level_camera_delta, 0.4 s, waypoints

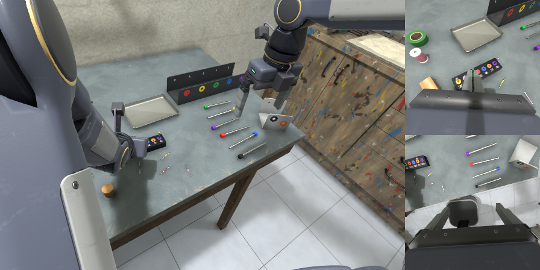R 184 323 423, 0 100 0, 92 0 39, 110. L -134 499 426, 2 69 73, 100 0 -3, 2. Camera 554, 10 72 69, 99 -14 0

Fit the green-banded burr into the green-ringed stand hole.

R500500500 L500510501500500500498
